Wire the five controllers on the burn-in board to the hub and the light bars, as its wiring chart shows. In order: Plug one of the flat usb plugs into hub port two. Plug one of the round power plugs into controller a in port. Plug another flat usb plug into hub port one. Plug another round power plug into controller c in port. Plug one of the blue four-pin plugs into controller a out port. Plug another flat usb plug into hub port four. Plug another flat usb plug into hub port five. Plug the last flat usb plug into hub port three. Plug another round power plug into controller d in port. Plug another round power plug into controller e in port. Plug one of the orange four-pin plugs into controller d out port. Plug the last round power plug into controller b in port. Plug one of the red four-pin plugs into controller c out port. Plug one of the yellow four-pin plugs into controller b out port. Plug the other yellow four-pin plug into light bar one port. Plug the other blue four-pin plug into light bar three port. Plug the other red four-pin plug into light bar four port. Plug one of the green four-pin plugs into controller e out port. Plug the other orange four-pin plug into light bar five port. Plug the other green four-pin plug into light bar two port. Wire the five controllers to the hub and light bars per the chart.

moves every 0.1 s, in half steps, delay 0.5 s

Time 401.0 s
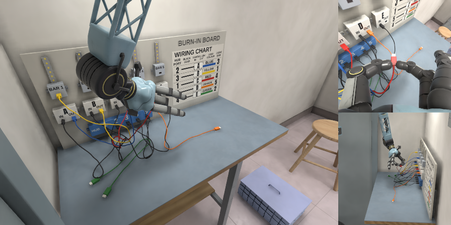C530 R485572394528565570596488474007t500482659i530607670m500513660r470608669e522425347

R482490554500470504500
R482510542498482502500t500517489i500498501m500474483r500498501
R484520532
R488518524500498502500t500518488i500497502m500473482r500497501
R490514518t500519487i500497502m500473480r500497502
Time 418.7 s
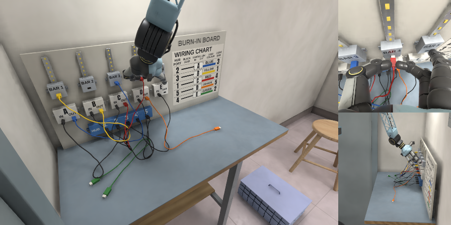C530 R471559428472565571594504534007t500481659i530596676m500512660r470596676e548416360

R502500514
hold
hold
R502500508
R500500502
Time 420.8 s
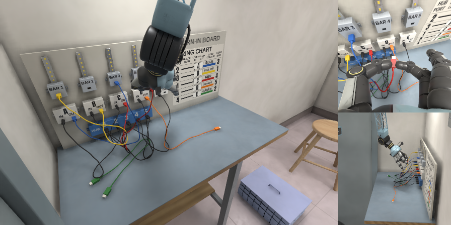C530 R484563404484565574598503519007t500482660i530592677m500512660r470592678e544413357

R528554446498564494500
R526554448496562494500
R526556454496562494500
R524558460494562496500
R520562468494562496500
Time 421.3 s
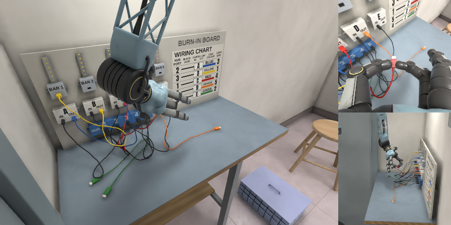C530 R492575391523565573596498471007t500482660i530594677m500512660r470594677e528430354

R518566474494562498500
R518568476494562498500
R520566480494560498500
R518564480494558500500
R516562482496552500500
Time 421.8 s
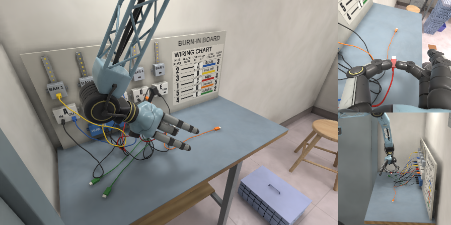C530 R500591376564564542560493421007t500482660i530594677m500512660r470594677e523452355

R512552486498538500500
R504542492498524500500
R496532498498512502500
R494528498t500523482m500470478
R494522500t500520485i500497501m500474483r500497501
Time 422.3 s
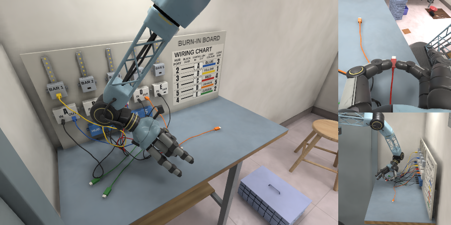C530 R505608369577564498509487401007t500482660i530594677m500512660r470594677e527477359

R494520500t500517487i500495502m500479487r500495502
R494520498t500517488i500496501m500480488r500496501
R496518498t500513492i500499500m500482489r500497501
Rt500504498i500502499m500493497r500499500
Rt500499500i500503499m500499500r500500501
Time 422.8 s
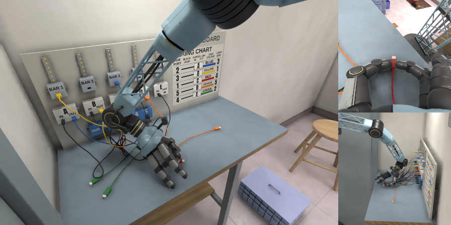C530 R506618366575563481488485402007t500482660i530594677m500512660r470594677e530490359

Rm500501500r500499501
Rt500499500r500499501
Rt500498500m500502500
Rt500496500m500504500
Rt500494499i500511495m500507499r500506497
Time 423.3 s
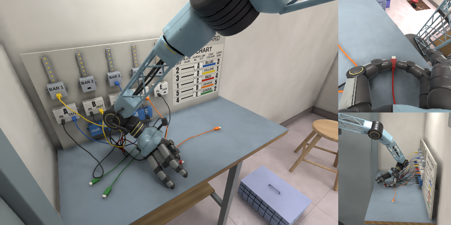C530 R506620367575563479490480403007t500482660i530590678m500512660r470596676e530493358

Rt500496499i500517491m500507500r500513493
Rt500498499i500517491m500505500r500524485
Rt500500499i500516490r500518488
R500504498i500515489r500515489
Ri500513490r500512490
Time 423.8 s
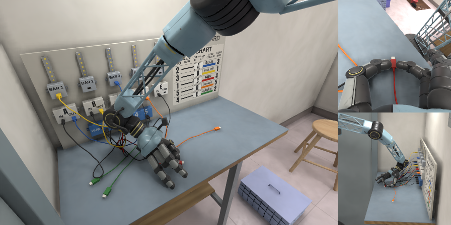C530 R506620367574563479490480403011t500480660i530592677m500514661r470596676e530493358

R494498500t500501500r500506495
R490494500r500501499
R492492500i500501499
R498492500
R502494500
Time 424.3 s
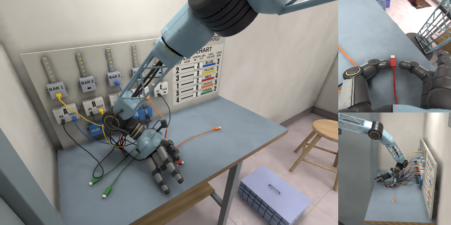C530 R505622366575564481488484402021t500476658i530616664m500520660r470620661e529493357

Ri500501499
hold
hold
R502502502500502498500
R502506502500504498500
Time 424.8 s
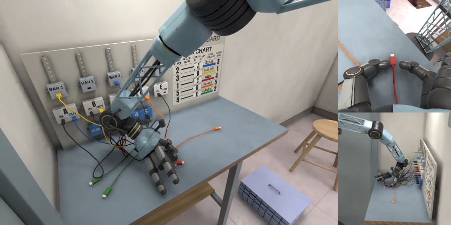C530 R504620366575564482488485402020t500477658i530624658m500520660r470625657e528492357

R502510502500504500500
R502510502
R502506502
R500504500
Rt500499500
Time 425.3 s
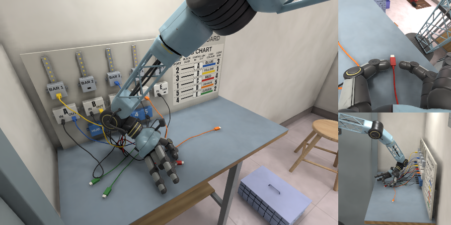C530 R504620367575563481487486402020t500477658i530625657m500520660r470625657e528493357

hold
Rt500499501
hold
hold
R498500500
R498498500t500498501
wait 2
R500502500
Rt500501500
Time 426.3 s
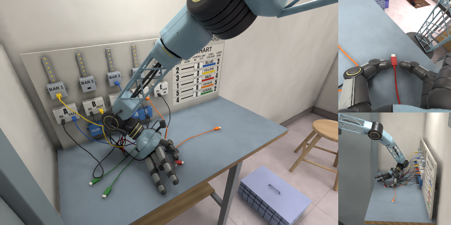C530 R504622367575563480486486402020t500478657i530625657m500520660r470625657e529495356

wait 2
R500502498t500504500m500496500
Rt500505500m500494500
hold
Rt500504500m500494499
R502502500t500503500m500494499
Rt500499500m500499500
Rt500501498i500498502m500495497r500498502
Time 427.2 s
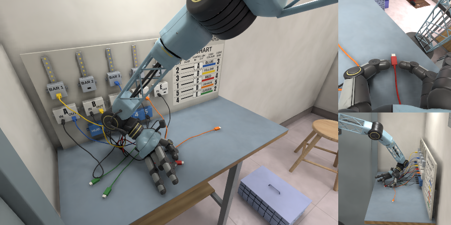C530 R504622367575563480486486402019t500478658i530625657m500520660r470625657e529495356

Rt500503498i500496504m500494497r500496503
R500500500
R500496500i500498502
R498488500r500496503
R496482500
R494474502500496500500t500504498i500498501m500494497r500496503
R492468504500488498500t500505498i500497502m500493497r500495504
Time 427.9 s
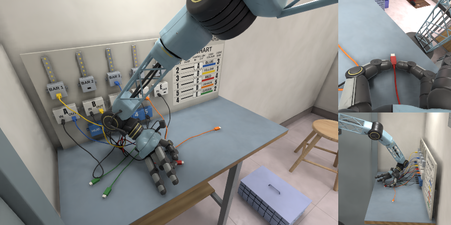C530 R504622367575563480486486402009t500481657i530624658m500514660r470623658e529495356

R492460506500476498500i500497503m500492496r500495504
R490452508500462500500t500506497i500499500m500491496r500495504
R490444510500452500500i500501499m500490495r500494504
R490440512500446500500t500507496i500498501m500489494r500494504
R490440514502442500500i500493504m500488494r500494504
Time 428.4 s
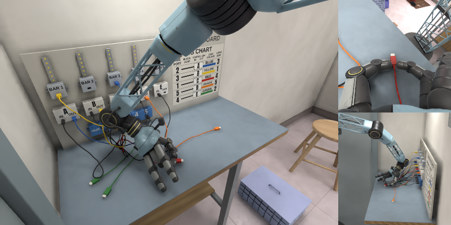C530 R503619367575563480486486402008t500482658i530622660m500513660r470619662e528491357

R490440514502440498500t500508496i500494504
R490438518500440498500i500494504m500487493r500498501
R488438522500440500500t500509495m500486492r500501500
R484436532502440500500i500499501r500502499
R480434544502442500500t500510494m500485491
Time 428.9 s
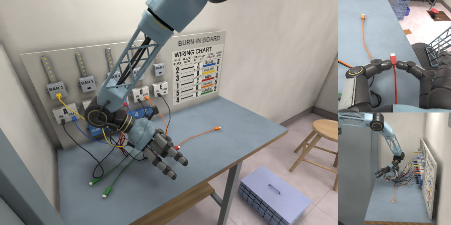C530 R501605370577563509523485404008t500482658i530616664m500513660r470610668e523474356

R474434556500442502500i500501499m500484491r500501499
R470434566500440504500t500511494
R470432572500440504500m500483490
R468432574500440502500t500512493m500482489
R466432576500440502500
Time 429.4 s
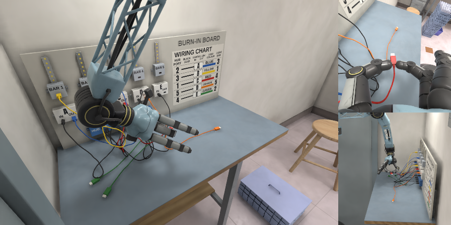C530 R498591376563563545567486427008t500482658i530608669m500513661r470608670e520450353

R468432578500440504500t500513492i500499501m500481488r500499501
R468434576498440504500
R470440574498442504500t500514491i500498501m500480487r500498501
R472456568498452504500e572462522
R474478558498464502500t500515491i500498501m500478486r500498501
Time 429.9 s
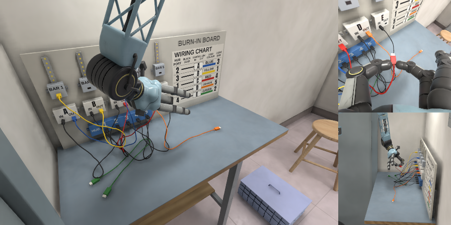C530 R488571395524564573597487479008t500482658i530609669m500513661r470609669e528426352

R476498548498476502500
R480514538500488502500t500515490i500498501m500477485r500498501
R486520528
R490518522t500516489i500498501m500476484r500498501
R494510514500500502500t500517489i500498502r500497501
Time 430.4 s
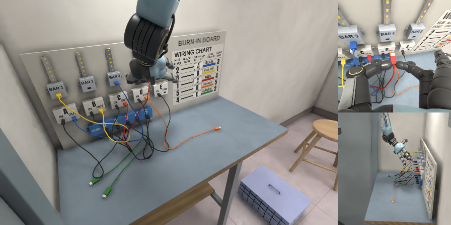C530 R478556414484565574595489530007t500482658i530607670m500513660r470607670e545409355

R496504506t500515490i500494503m500477486r500494503
Rt500512492i500491504m500482489r500491504
R500500500t500511493i500493503m500484491
Ri500495502r500495503
hold
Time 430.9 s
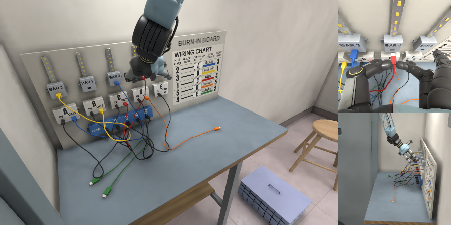C530 R473558423476565572591489540007t500482659i530605671m500513660r470605671e548413359

hold
R498502504496498500500
R498502508494498500500
R498500510496498500500t500513492m500482489
R496500508t500512492m500484490
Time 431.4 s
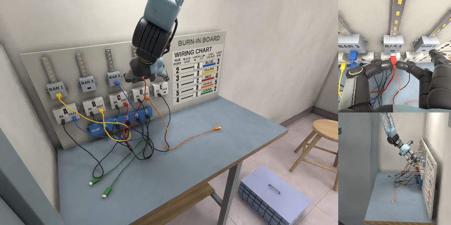C530 R473559424475565572591490540007t500482659i530596675m500512661r470596676e548414359

R496500506
R496500506
R498500506
R496498508500502500500
Rt500514491m500480488
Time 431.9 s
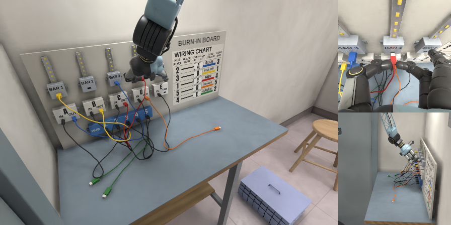C530 R472559425475567569590491542007t500482659i530595676m500513661r470595676e548414359

Rt500516490m500477485
Rt500517488m500474482
Rt500519487m500471479
R500500506t500522484m500467475
R500500510
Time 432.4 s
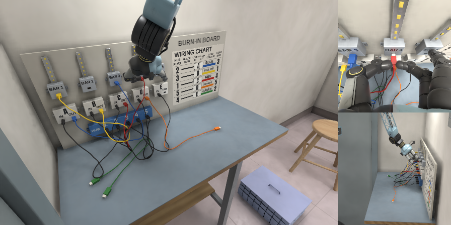C530 R471559426475567569591491541007t500482658i530595676m500513661r470595676e548415359

R498500514
R496500518502502498500
R496500520
R494500522502504498500t500522486m500466474
R496500518502506496500
R498500516504506496500
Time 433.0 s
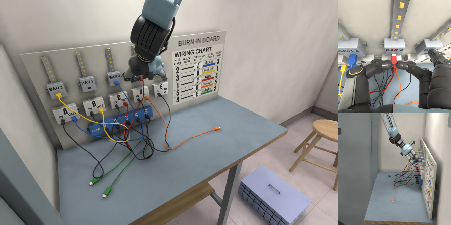C530 R471559426475568569591491542007t500482658i530595676m500513661r470595676e547415359

R500500514504504496500
hold
hold
R498502516502506500500
R496502516500512500500t500521486m500466472
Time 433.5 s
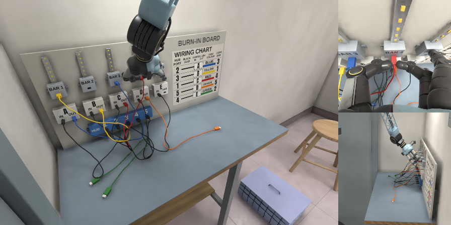C530 R470559428478567570591489539007t500483658i530595676m500513661r470595676e545415358

hold
hold
R498502516502502500500
hold
R498502514
